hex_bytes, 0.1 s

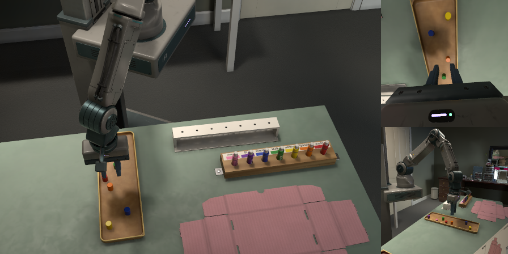R -208 1006 706, 1 100 0, -99 1 -15, 28. Base. Camera 1091, 0 76 65, 100 0 0

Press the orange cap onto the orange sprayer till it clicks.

80681688E800800800BFC800800800
